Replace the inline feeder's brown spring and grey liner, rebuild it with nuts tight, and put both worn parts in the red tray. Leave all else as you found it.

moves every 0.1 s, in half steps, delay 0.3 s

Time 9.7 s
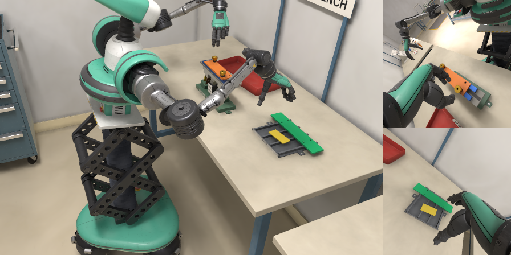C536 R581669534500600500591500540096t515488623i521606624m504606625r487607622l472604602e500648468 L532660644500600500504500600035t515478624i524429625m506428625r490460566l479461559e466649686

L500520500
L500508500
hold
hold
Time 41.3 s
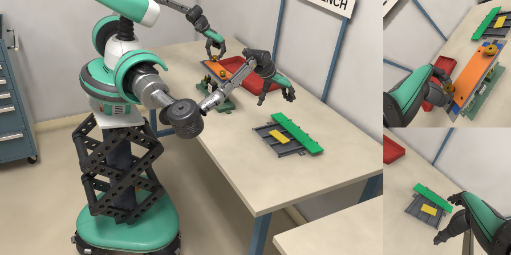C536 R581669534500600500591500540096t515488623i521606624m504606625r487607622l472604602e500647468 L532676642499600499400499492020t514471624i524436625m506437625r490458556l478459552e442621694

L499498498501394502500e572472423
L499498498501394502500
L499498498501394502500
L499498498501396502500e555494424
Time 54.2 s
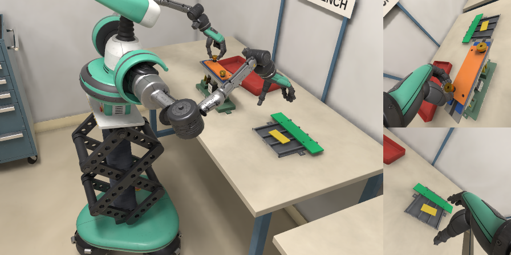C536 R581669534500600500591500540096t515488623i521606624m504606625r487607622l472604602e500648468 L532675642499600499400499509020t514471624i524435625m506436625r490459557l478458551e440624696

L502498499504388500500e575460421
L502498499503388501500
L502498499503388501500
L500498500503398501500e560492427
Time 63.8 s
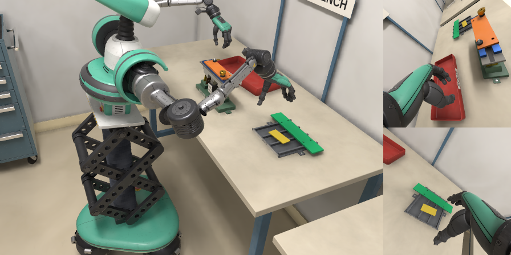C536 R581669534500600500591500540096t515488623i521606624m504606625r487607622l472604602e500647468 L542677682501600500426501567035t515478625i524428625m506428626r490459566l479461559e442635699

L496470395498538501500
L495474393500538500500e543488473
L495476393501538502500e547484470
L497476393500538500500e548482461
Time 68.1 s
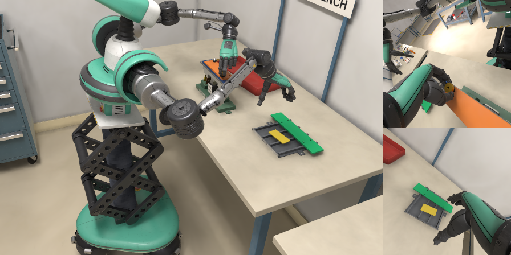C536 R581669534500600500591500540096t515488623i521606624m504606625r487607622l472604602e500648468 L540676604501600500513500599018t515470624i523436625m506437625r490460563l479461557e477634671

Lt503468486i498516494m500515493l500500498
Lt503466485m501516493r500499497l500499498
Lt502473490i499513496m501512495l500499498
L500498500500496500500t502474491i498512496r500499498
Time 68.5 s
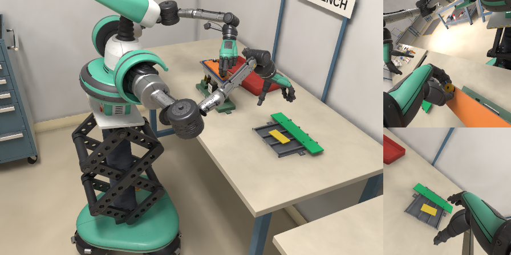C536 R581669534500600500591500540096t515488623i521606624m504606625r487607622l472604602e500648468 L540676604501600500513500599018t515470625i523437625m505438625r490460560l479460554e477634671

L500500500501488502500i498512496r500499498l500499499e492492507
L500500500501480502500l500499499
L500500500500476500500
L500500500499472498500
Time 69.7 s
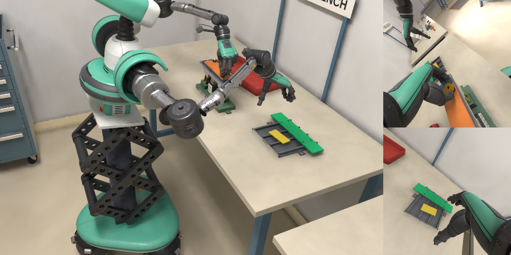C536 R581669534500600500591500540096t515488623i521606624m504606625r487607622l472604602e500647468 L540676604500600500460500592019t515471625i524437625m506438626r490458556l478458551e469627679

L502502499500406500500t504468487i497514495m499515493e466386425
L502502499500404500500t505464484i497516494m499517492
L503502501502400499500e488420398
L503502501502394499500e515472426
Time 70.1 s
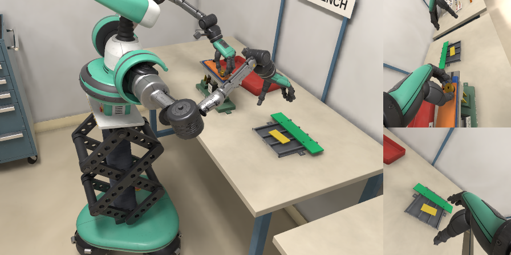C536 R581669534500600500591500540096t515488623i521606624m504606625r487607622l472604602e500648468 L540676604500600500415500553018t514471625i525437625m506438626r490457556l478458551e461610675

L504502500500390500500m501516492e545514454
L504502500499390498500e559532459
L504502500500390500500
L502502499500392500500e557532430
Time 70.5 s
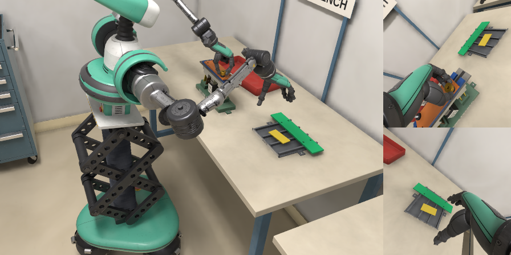C536 R580669533500600500591500540096t515488623i521606624m504606625r487607622l472604602e500648468 L540676604500600500401500485017t514470624i525437625m504439625r490457556l478458551e458595657

L502502499500392500500e569562449
L502500499500392500500e577592467
L501500502499390503500e576608468
L499500503499392503500t508465485i496517494e558596462
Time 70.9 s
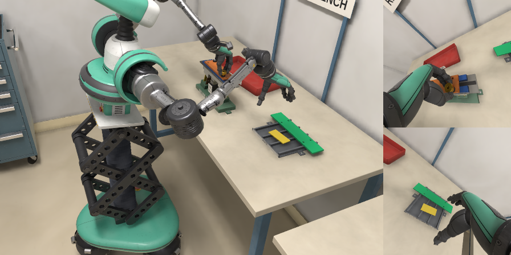C536 R581669533500600500591500540096t515488623i521606624m504606625r487607622l472604602e500647468 L540676604501600500439501421017t513470624i525438625m506438625r490457556l478458551e469600647

L499502503499412503500e531550452
L498502501499436503500e508510452
L496500501499464503500t509465484i496517493
hold
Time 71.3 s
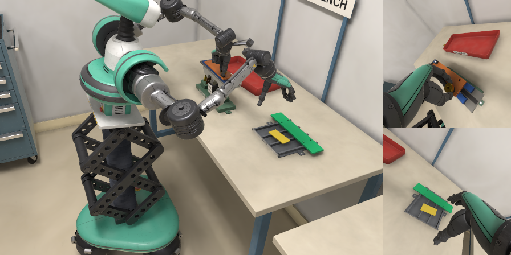C536 R581669534500600500591500540096t515488623i521606624m504606625r487607622l472604602e500648468 L540676604501600500510500400017t513470624i525438625m506438625r490457556l478458551e483618639

hold
hold
L496502501497506503500t506471489i496514495m500513494
L496502501497520503500t502488497i498505498m500505498e501504521
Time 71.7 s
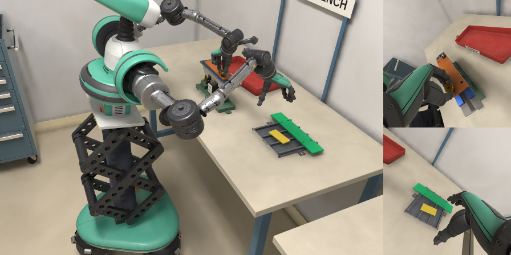C536 R581669534500600500591500540096t515488623i521606624m504606625r487607622l472604602e500648468 L540676604501600501531501405017t514470624i525438625m506438625r490457556l478458551e484620633

L496502501498554505500t499500500i501500500m500499500e502510546
L498502501498586505500t499501500i501499500m500499500e494506570
L498502501499604503500t499501500i500499500m500498500
L498502501500608500500t499501500i500498500m500498500e475492588
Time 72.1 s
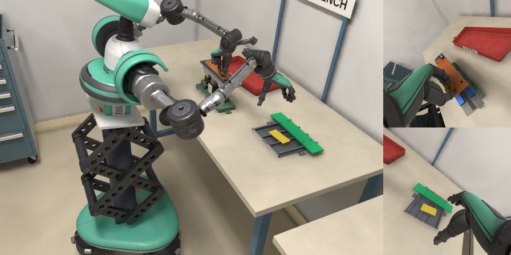C536 R581669533500600501591500541096t515488623i521606624m504606625r487607622l472604602e500648468 L540676604500600500521500402019t515471625i525437625m506438625r490457556l478458551e484619635

L497498499500610500500t500504499i500495500m500495500r500500501l500500501e474506593
L498500501501608502500t500506499i499494500m500493500r500500503l500502504
L498500501500608500500t501504499m500495500r500501503l500501503
L498500501498608501500t501501500r500502506l501502505e457522592
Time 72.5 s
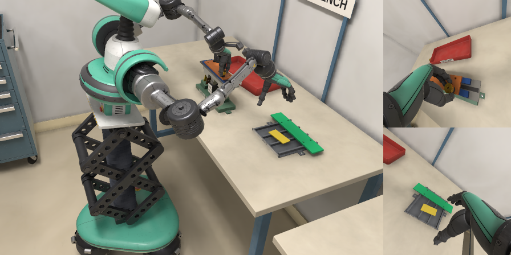C536 R581669534500600500591500541096t515488623i521606624m504606625r487607622l472604602e500648468 L540676604499600500450500413024t514474625i526435625m506435625r490457556l478458551e481619650

L498500501499608503500i499499500r500501504l500500503
L500500500499608503500r500500504l500500503e457534575
L500502500498608501500r500500502l500500502
L500502500498608501500r500500502
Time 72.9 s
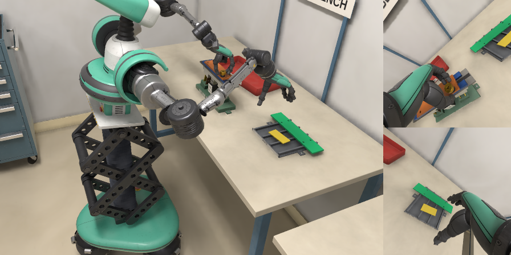C536 R581669534500600500591500540096t515488623i521606624m504606625r487607622l472604602e500648468 L540676604499600501404500473034t515478624i525429625m506429625r490459561l478460556e474623669

L501500502498606501500r500500502l501500501
L501498502498604501500l501500501
L502500499499604503500r500501501
L502500499499606503500e535546472
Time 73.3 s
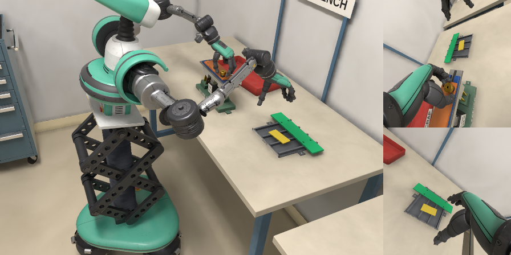C536 R581669534500600500591500540096t515488623i521606624m504606625r487607622l472604602e500648468 L539676604500600502412499548034t515478624i524429625m506429625r490459564l478460558e467631682

L500500500498610501500l500501501
L500498500498610501500
L499500498500610500500e555506422
L499500498500606500500
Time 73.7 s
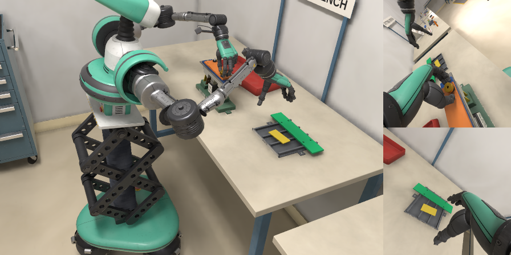C536 R581669534500600500591500540096t515488623i521606624m504606625r487607622l472604602e500648468 L540676604501600501468499595034t515478624i524429625m506429625r490460566l479460559e471642681

L500498500500588500500
L500500500501564502500e527488435
L500500500502536499500
hold
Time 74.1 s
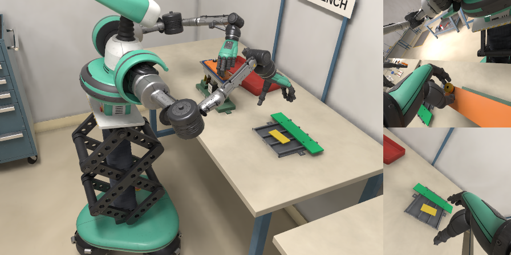C536 R581669534500600500591500540096t515488623i521606624m504606625r487607622l472604602e500648468 L540676604501600499542500591034t515478624i524429625m506429625r490460566l478461560e481645666

L498500501
hold
Lt500498500i500503500m500502500
L500498500t500495500i500505500m500505500
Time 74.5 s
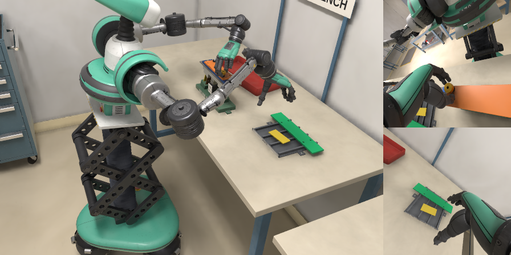C536 R581669534500600500591500541096t515488623i521606624m504606625r487607622l472604602e500648468 L540677604501600499561500579034t515478624i524429625m506429625r490460566l478461560e485644657

L500498500501498502500i500505500
L500498500t500496500i500506500m500505500
L499498498503496501500t500496500i500506500m500505500
L500498500503492501500t500496500i500503500m500505500
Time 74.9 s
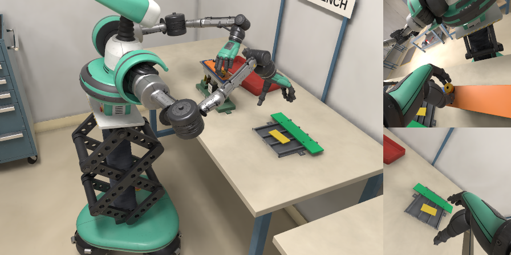C536 R581669534500600500591500540096t515488623i521606624m504606625r487607622l472604602e500648468 L540676604501600500560500580027t515475624i524433626m506432625r490460566l478461560e485643657

L500498500501488502500t500497499m500501499
L500498500498478501500t501492498i499504498m500503498r500500498l501499498
L500498500500464500500t501488496i499506497m500505497r500500497
L500498500500438500500t502487497l501499497
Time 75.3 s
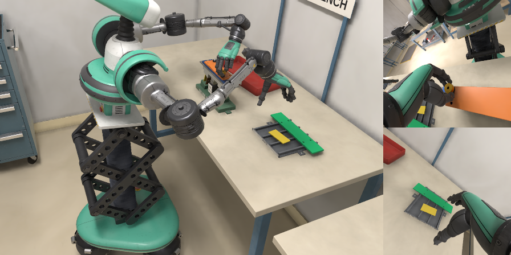C536 R581669534500600500591500540096t515488623i521606624m504606625r487607622l472604602e500648468 L540676604500600501557499582022t515473625i524436626m506436626r490460566l478461560e485643657

L500498500499414498500i498508498m500506498r500500497e457498580
L498498501499398498500r500500497l501500498
L498498501500394500500t501488497l500500498
L500500500500394500500r500500497l500500498e446466561
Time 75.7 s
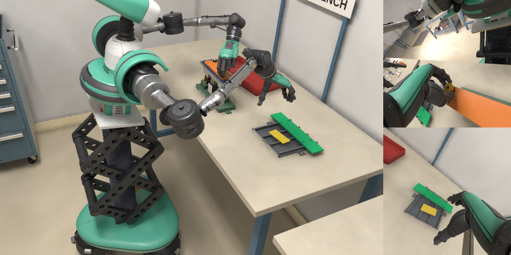C536 R581669534500600500591500541096t515488623i521606624m504606625r487607622l472604602e500648468 L540676604499600501527499596020t515471624i524436625m506436625r490460563l479460557e482645665

L500500500499396498500
L500498500499396498500r500499497l500499498
L500500500498394501500e477432502
L500500500498394501500
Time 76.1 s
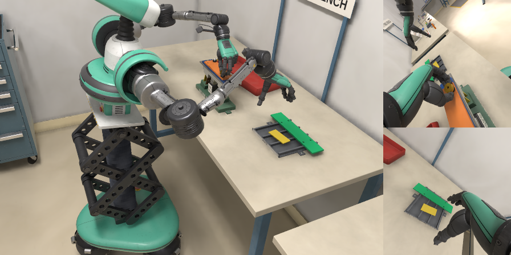C536 R581669534500600500591500540096t515488623i521606624m504606625r487607622l472604602e500648468 L540676604499600501454499589020t515471624i524437625m506437625r490460560l479460555e471641680

L500500500500394500500i499507498r500499498l500499498
L502500499500394500500
L502498499499394498500e527446435
L500498500499394498500t502487497r500498499
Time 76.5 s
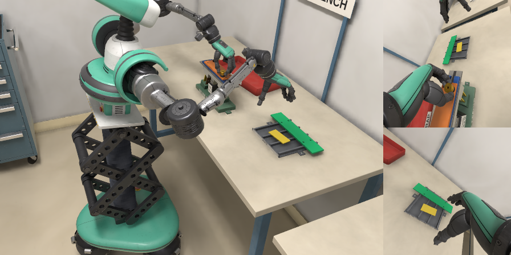C536 R581669534500600500591500540096t515488623i521606624m504606625r487607622l472604602e500647468 L540676604499600500406499535020t515471624i524437625m506436625r490459558l478459553e466628682

L500498500502394499500
L502498499501394502500e541480408
L502498499500394500500
L500498500500394500500
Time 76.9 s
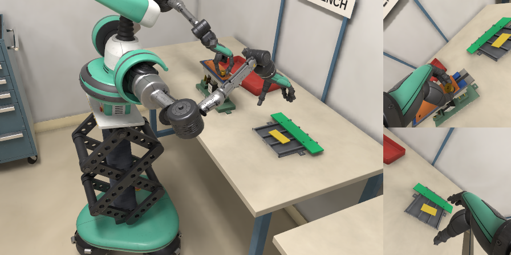C536 R581669534500600500591500540096t515488623i521606624m504606625r487607622l472604602e500647468 L540676604500600499407500462020t515471624i524437625m506437625r490458556l478458551e471617670

L500498500500394500500e541532421
L500498500500394500500t504487496
L500498500500398500500e526524425
L499498498500416500500e509502433
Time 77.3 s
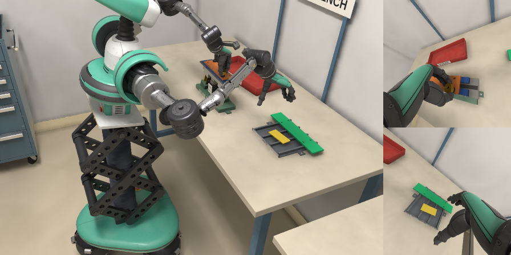C536 R581669534500600500591500540096t515488623i521606624m504606625r487607622l472604602e500648468 L540676604501600499458500409020t514472624i524437625m506437625r490457556l478458551e479616652

L499498498500438500500e502490442
L500498500498466501500
L500496500498486501500
L500498500
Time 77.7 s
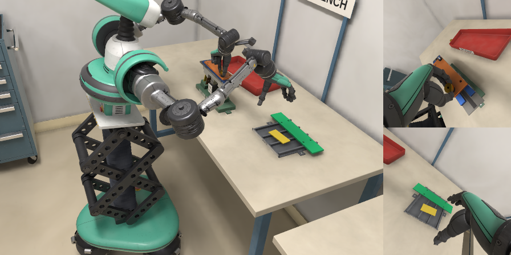C536 R581669534500600500591500540096t515488623i521606624m504606625r487607622l472604602e500648468 L540676604501600501522500402020t515471624i524437625m506437625r490457556l478458551e484620637

hold
L500498500500502500500t502490497i499506498m500504498
L500498500500508500500t501496499i500502499m500502499
L498498501498518501500t500501500i500499500m500499500
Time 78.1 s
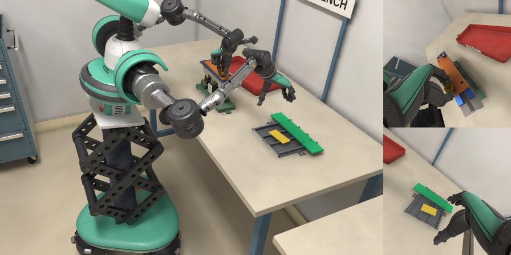C536 R581669534500600500591500540096t515488623i521606624m504606625r487607622l472604602e500647468 L540676604500600500532500405020t516471624i524437626m506437625r490457556l478458551e484620633

L498498501499550503500t500501500i500499500m500499500e499506543
L501498502500584500500t499502500i500498500m500498500e496508570
L501500502500604500500t499502500i500498500m500498500
L500498500500608500500t500505500i500494500m500494500r500501501l500500501
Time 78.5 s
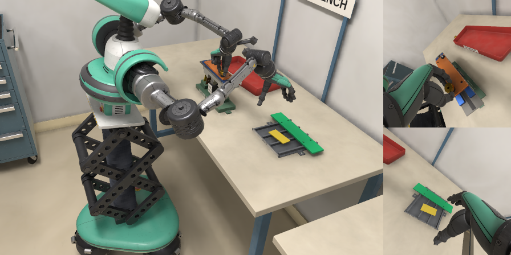C536 R581669534500600500591500540096t515488623i521606624m504606625r487607622l472604602e500647468 L540676604500600499523499403022t516473624i524435626m506436625r490457556l478458551e484619634

L497498499500608500500t499505500m500495500r500502504l501502503e475502588
L498498501500608500500t500503500i499497500l500501503
L498500501500610500500t499500500r500502507l501502505
L500502500500610500500t500499500r500501505l500501503e457520592
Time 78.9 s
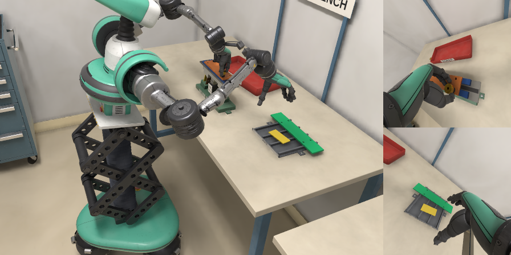C536 R581669534500600500591500540096t515488623i521606624m504606625r487607622l472604602e500648468 L540675604499600500452500412030t516476624i524431626m506431625r490457556l478458552e481619649

L500502500500608500500r500500504
L500500500498608501500r500500502l500500502
L500500500499608503500r500500502e466544564
L501502502499608503500
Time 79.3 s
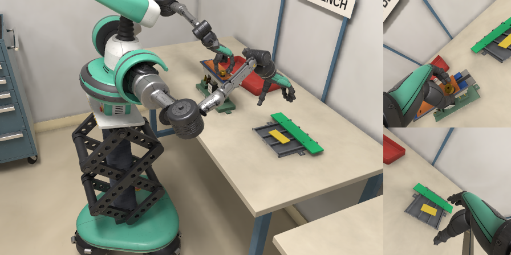C536 R581669534500600500591500540096t515488623i521606624m504606625r487607622l472604602e500648468 L540676604500600501404500471033t515478624i523429626m506429625r490460563l478461557e474622668

L501502502498606501500r500500501l501500501
L500502500498606501500l501500501
L502500499498606501500
L502500499499608503500l500500501e535550472
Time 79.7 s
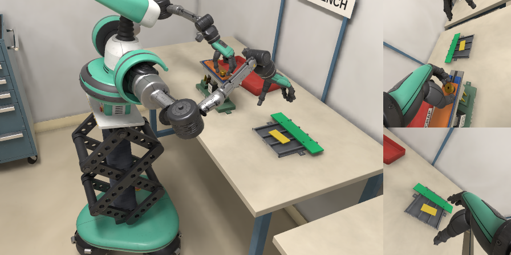C536 R581669534500600500591500540096t515488623i521606624m504606625r487607622l472604602e500648468 L540676604500600501411499546033t515477624i523429626m506429625r490460565l478461558e467631681

L500500500499610503500
L499500498498610501500
L499500498500610500500e556502420
L499500498500608500500
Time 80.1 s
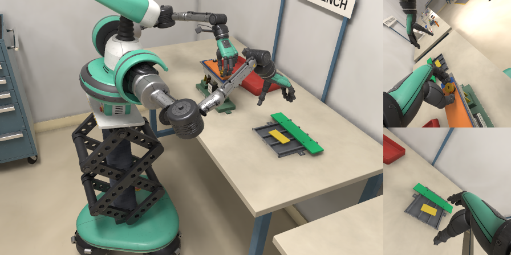C536 R581669534500600500591500540096t515488623i521606624m504606625r487607622l472604602e500648468 L540676604500600501467499594033t515477624i523429626m506429625r490460566l479461559e471642681

L499498498500590500500
L499500498500566500500
L500498500502538499500e516486458
L501498502502516499500
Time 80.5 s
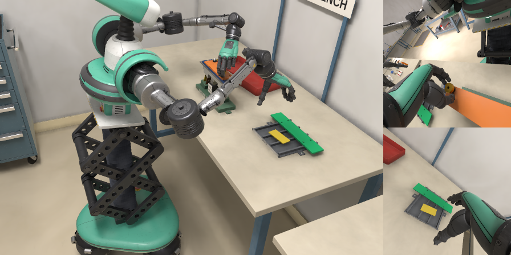C536 R581669534500600500591500540096t515488623i521606624m504606625r487607622l472604602e500647468 L540676604500600499541501591033t515477624i523429626m506429625r490460566l479461560e482645666

hold
L498500501
hold
hold
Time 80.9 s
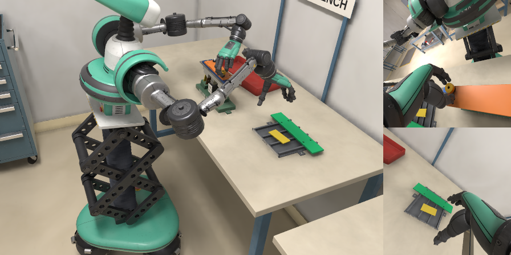C536 R581669534500600500591500541096t515488623i521606624m504606625r487607622l472604602e500648468 L540676604500600499562500579033t515477624i523429626m506429625r490460566l479461560e486643656

L500500500t500499500i500502500m500502500
L500500500502498499500t500496500i500505500m500505500
Lt500496500i500506500
L500500500500496500500t500496500i500506500m500505500
L500500500500492500500t500496500i500506500m500505500
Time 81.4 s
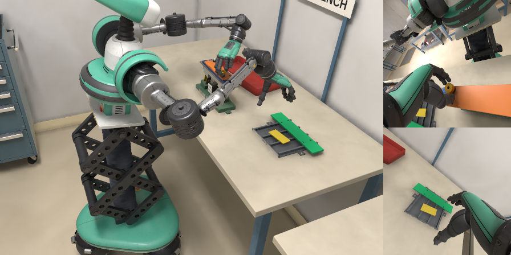C536 R581669534500600500591500540096t515488623i521606624m504606625r487607622l472604602e500648468 L540676604500600500561500579032t515477624i523430626m506430625r490460566l479461560e486643656

L500500500500486500500t500496500i500501500m500505500
L498500501500476500500t500501500m500505500
L499500503500462500500t500496499i500504499m500501499
L501500502500436500500t501491498i499507498m500503498r500500498l500500498e468504565
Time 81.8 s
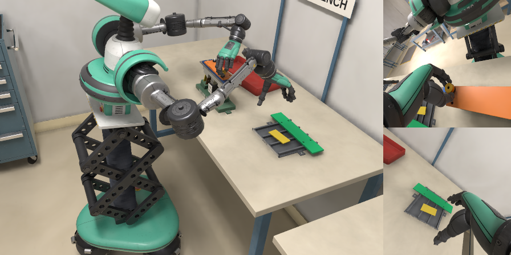C536 R581669534500600500591500540096t515488623i521606624m504606625r487607622l472604602e500648468 L540676603500600501558499581022t515473624i524436626m506436626r490460566l479461560e485643657

L501500502500410500500t502486497i499508498m500505497r500500497
L499500503500396500500i499508498l501500497e444490586
L498500501497394499500r500500497
L500500500497394499500t503488497m500506498r500500497l501499498
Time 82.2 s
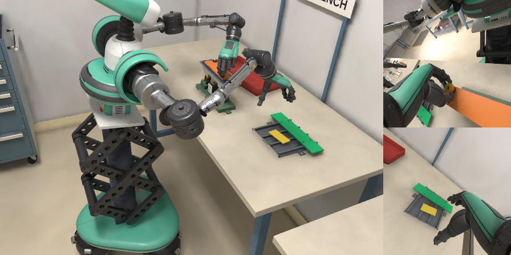C536 R581669534500600500591500540096t515488623i521606624m504606625r487607622l472604602e500648468 L540676604500600501526499596021t514472624i524437626m506437625r490460565l479461559e482644665

L500500500499394498500l500500498e455450540
L500500500500394500500r500500497l500500498
L497500499499394498500
L499500498499394498500r500499497l500499498e488430485
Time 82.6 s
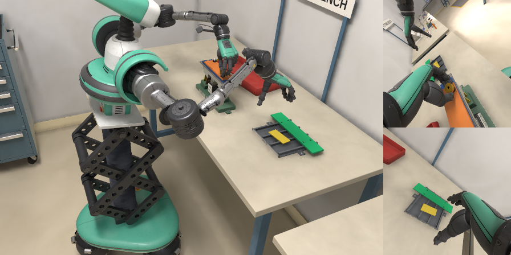C536 R581669534500600500591500540096t515488623i521606624m504606625r487607622l472604602e500648468 L540676604499600501454499589020t514472624i525437626m506437625r490460561l479460556e471641680

L499500498500394500500
L500500500500394500500
L499500498500394500500t504487497r499499499l500499498
L499498498500394500500e537458420
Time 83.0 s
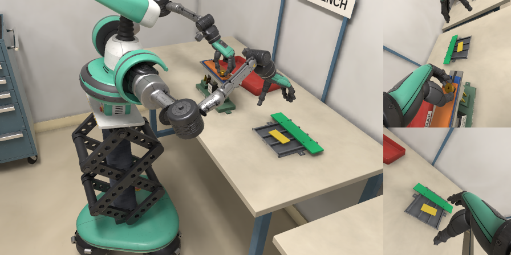C536 R581669534500600500591500540096t515488623i521606624m504606625r487607622l472604602e500648468 L540676604500600500406500534020t514472624i525437626m506438625r491459558l479460553e466628681

L499498498502394499500
L499498498502394499500r500499499
L499500498500394500500e540492406
L501498497501394502500
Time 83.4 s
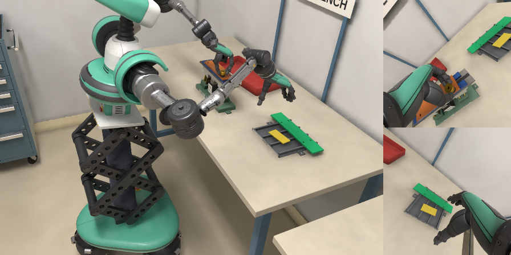C536 R581669534500600500591500541096t515488623i521606624m504606625r487607622l472604602e500648468 L540676604500600499408499461020t514472624i525437626m506438625r490458557l478459551e471618669

L501498497501394502500e544536418
L499500498501392502500t505487496i498507498m500505498r500499499
L499500498501396502500e522520421
L499500498501416502500e507494427
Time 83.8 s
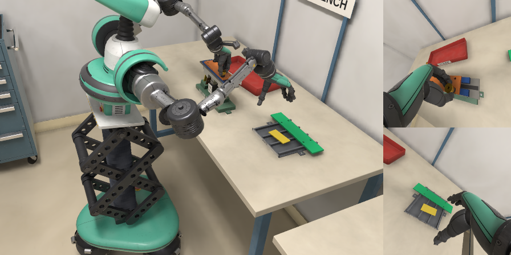C536 R581669534500600500591500540096t515488623i521606624m504606625r487607622l472604602e500647468 L540675604501600499459500409020t514472624i525437626m506438625r490458556l478459551e479616652

L499498498500440500500e499486445
L499498498498468501500
hold
L501498497499498503500
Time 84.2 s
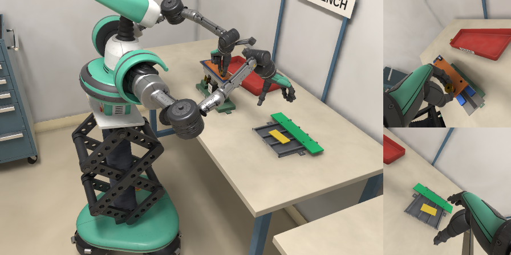C536 R581669534500600500591500540096t515488623i521606624m504606625r487607622l472604602e500648468 L540676604501600500523500403020t515472624i524437626m506438625r490457556l478459551e484620637

hold
hold
L499500498499508503500t503490498i499506498m500504499
L497500499497522503500t501497499i500502499m500501499
